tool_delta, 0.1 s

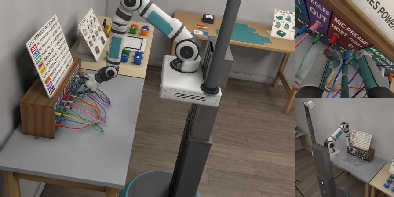R -262 1029 1560, -73 68 6, 29 23 93, 25, tips 0 -20 147, 20 -6 147, 12 17 147, -12 17 147, -20 -6 147. Camera 1169, 7 55 83, 99 -13 0

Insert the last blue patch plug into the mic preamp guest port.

R501500500500500500490t500503499i496502498m497497498r502496498l504501498
